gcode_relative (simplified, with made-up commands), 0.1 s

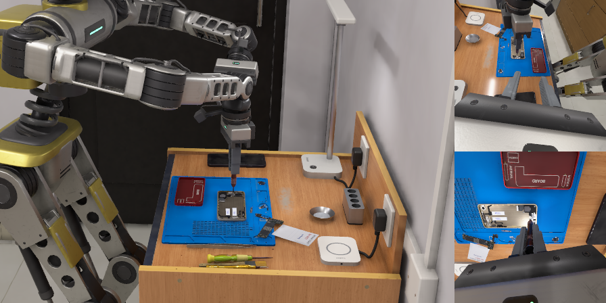R 441 45 81, 0 0 -100, -45 89 0, 11. L 380 235 184, 0 -80 -60, -100 0 0, 40. Base. Camera 797 -1607 825, -20 90 -38, 97 23 3

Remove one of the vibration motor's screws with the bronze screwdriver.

T1 G91 G1 X-0.2 Y0.4 Z0.7 A-0.1 B0.0 C-9.5 S0.0
